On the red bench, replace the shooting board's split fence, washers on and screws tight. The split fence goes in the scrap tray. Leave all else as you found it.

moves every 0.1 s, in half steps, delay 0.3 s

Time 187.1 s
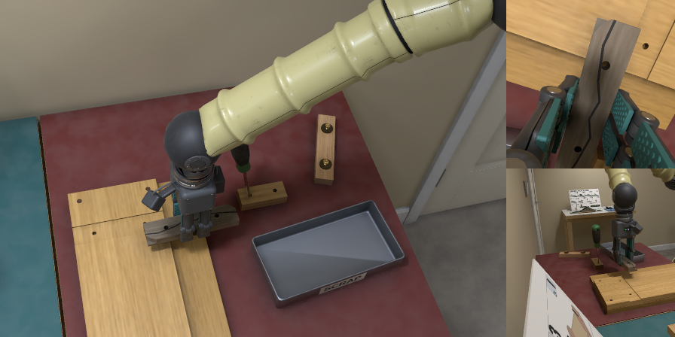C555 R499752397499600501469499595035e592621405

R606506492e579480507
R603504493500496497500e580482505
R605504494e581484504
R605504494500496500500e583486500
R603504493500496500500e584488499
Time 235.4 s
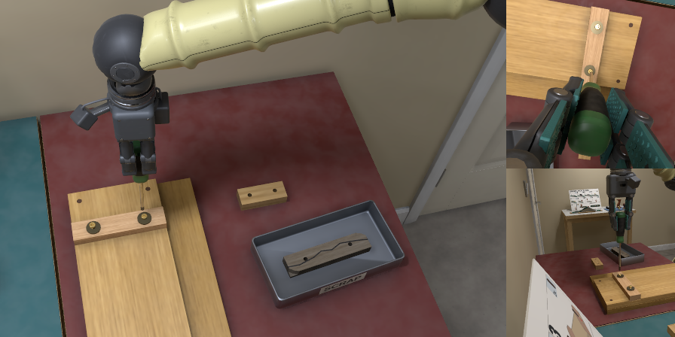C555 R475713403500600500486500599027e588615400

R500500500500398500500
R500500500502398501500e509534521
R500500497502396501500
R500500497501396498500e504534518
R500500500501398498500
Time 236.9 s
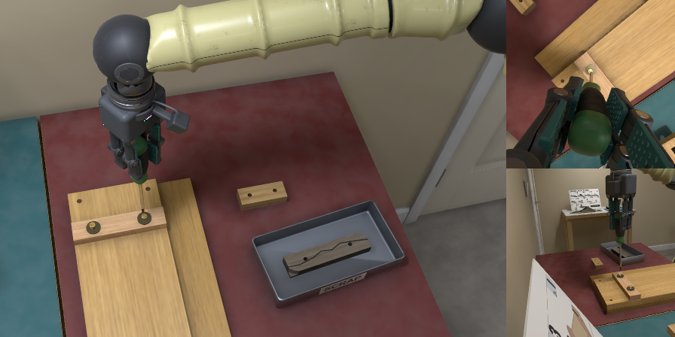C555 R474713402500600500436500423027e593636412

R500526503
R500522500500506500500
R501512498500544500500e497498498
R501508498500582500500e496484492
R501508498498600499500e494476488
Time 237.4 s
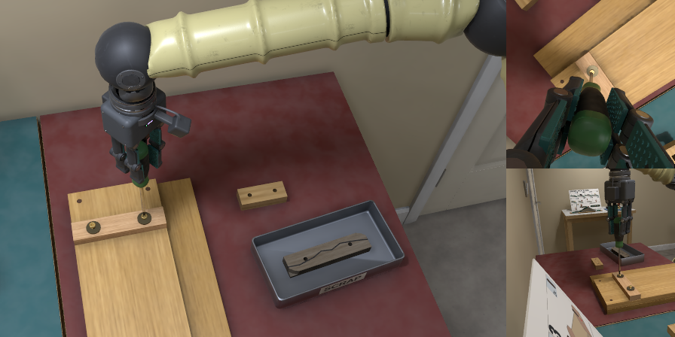C555 R474718403500600500439500421027e593637413

R501508498498604499500e493472485
R500508497500606500500e493474485
R500508497500606500500e492474484
R498508499500604500500e491470481
R498508499500604500500e491468481
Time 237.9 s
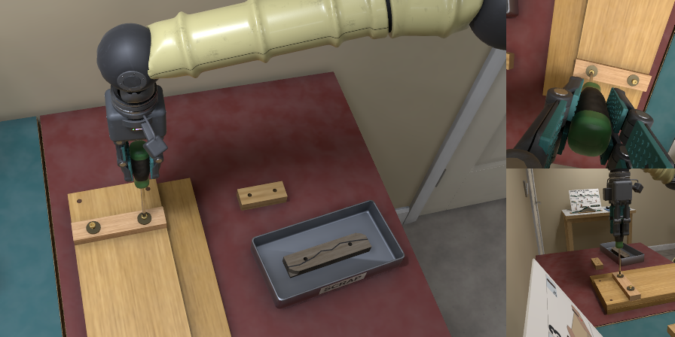C555 R475718403500600500402500480027e592632411

R501508498500604500500e491466479
R501508498502604501500e490464476
R498508499502606501500e487464473
R498508499500608500500e482462470
R498508499501610498500e480460466
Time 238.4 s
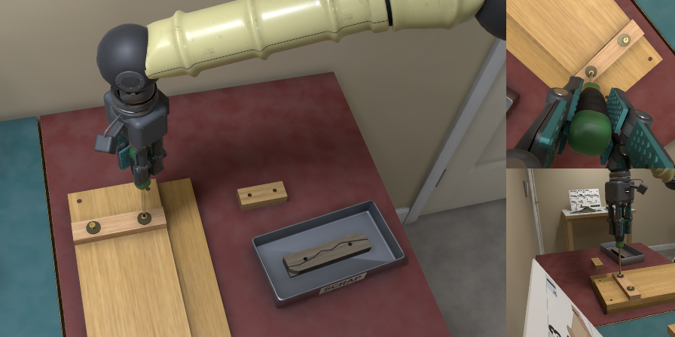C555 R475718403500600499438501578027e590624406

R498508499503612500500e478458462
R498508499503610500500e477458459
R498508499501610498500e474460454
R500508500501610498500e472458450
R500508500501610498500e470460449
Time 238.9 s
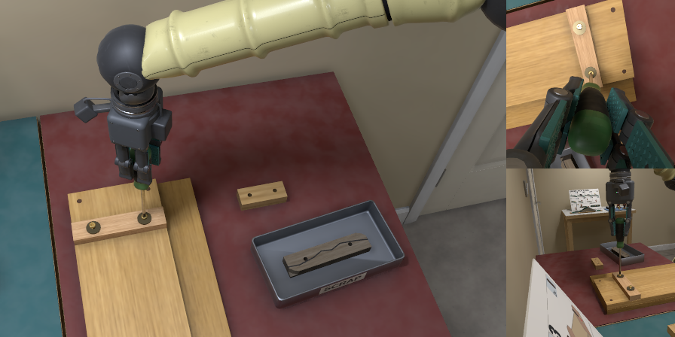C555 R475718402500600499536501593027e586614398

R498508499501610498500e465460446
R498508499501610498500e463462442
R500508500501608498500e463466439
R500508500501610498500e459470437
R500508500501612498500e456472434
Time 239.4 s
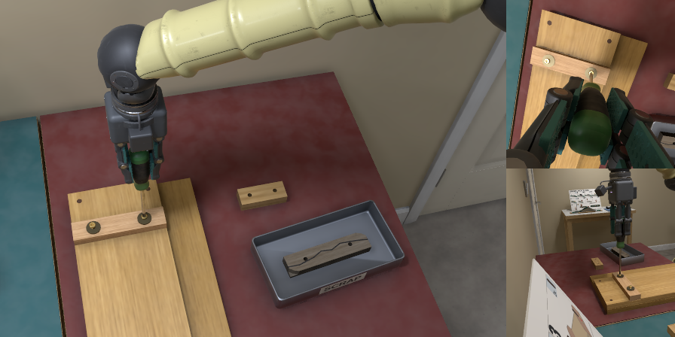C555 R475718403499600499599501516027e580603385

R500508500501610498500e456476431
R500496500502576497500e471480447
R501474498502514497500
R503466500501460498500
R503480500500424500500
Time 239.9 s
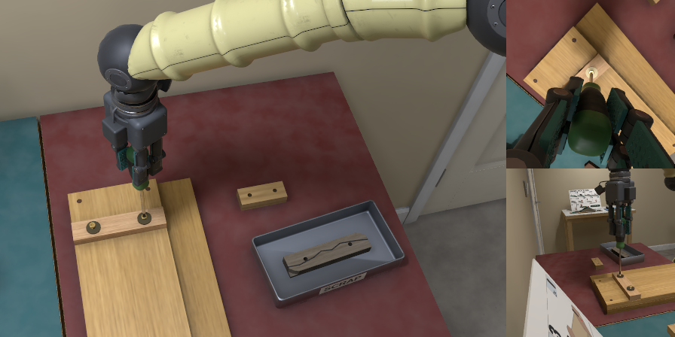C555 R475718403499600499571500429027e571595369

R500496500500406500500e534522556
R499500502501400498500
R499500502500402500500e531530556
R501498498500400500500
R501500498500400500500e529536553
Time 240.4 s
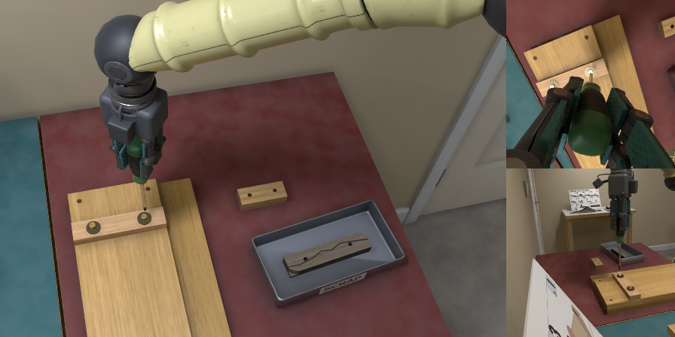C555 R475713403500600500596500471027e575595374

R500500500500402500500
R500502500500400500500e522538548
R500500500500398500500
R501500498500400500500e520540541
R501500498501400498500
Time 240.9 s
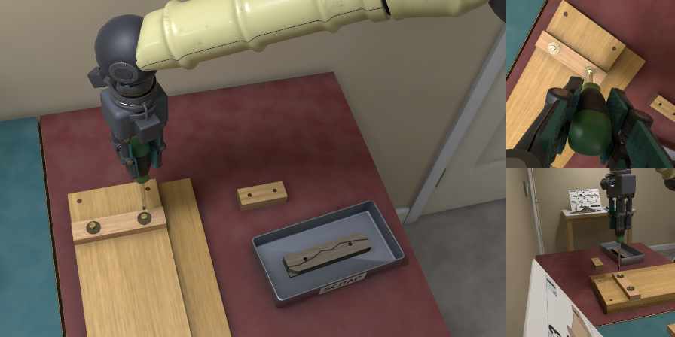C555 R475713403500600500578500562027e583604388

R500500500501400498500e514538535
R498500499500400500500
R500500500500400500500e513538529
R500500500500400500500
R501500498500424500500
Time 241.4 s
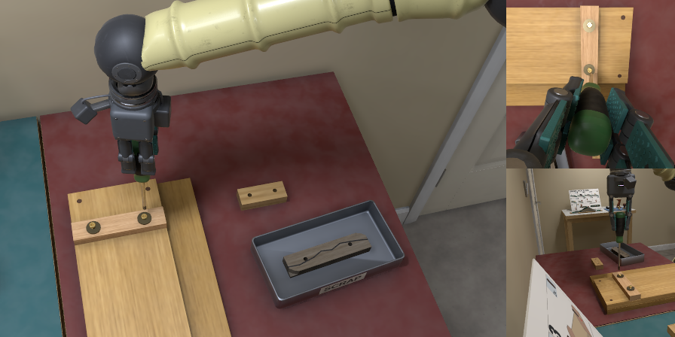C555 R475713403500600500492500600027e588614399

R500498500500466500500
hold
R500500497
hold
hold
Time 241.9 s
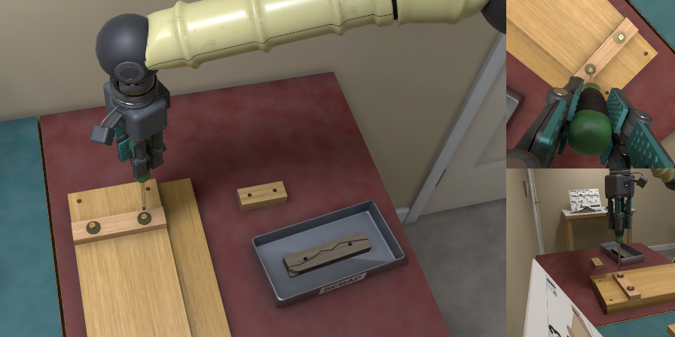C555 R475713403500600500434500575027e591621404

hold
R500510497500504500500e499508504
R500520497500508500500e497510505
R498526499e495510504
R498520499502508501500e494506501
R501512498502544501500e494488491
